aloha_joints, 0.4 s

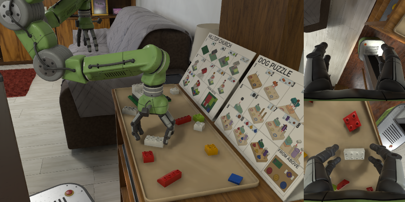R joints 43 -29 45 84 136 125 -38, 302 -407 48, 0 0 -100, -65 76 0, 75, tips 19 -45 146, 18 46 146, -18 46 146, -18 -46 146. L joints 21 -36 79 72 65 -154 134, 392 321 190, 0 0 -100, 0 -100 0, 126, tips 18 74 147, 18 -74 147, -18 -74 147, -18 74 147. Torso joints 752. Base. Camera -147 -1058 523, 52 75 -41, 83 -56 0
[0.375, -0.627, 1.385, 1.251, 1.137, -2.687, 2.332, 1.00, 0.018, 0.074, 0.147, 0.018, -0.074, 0.147, -0.018, -0.074, 0.147, -0.018, 0.074, 0.147, 0.758, -0.513, 0.791, 1.474, 2.376, 2.182, -0.657, 0.59, 0.019, -0.045, 0.146, 0.018, 0.046, 0.146, -0.018, 0.046, 0.146, -0.018, -0.046, 0.146, 0.752, 0.000, 0.000, 0.000]

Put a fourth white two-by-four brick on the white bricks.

[0.375, -0.627, 1.385, 1.251, 1.137, -2.687, 2.332, 1.00, 0.018, 0.074, 0.147, 0.018, -0.074, 0.147, -0.018, -0.074, 0.147, -0.018, 0.074, 0.147, 0.753, -0.497, 0.761, 1.464, 2.395, 2.144, -0.630, 0.60, 0.019, -0.046, 0.146, 0.018, 0.046, 0.146, -0.018, 0.046, 0.146, -0.018, -0.046, 0.146, 0.752, 0.000, 0.000, 0.000]
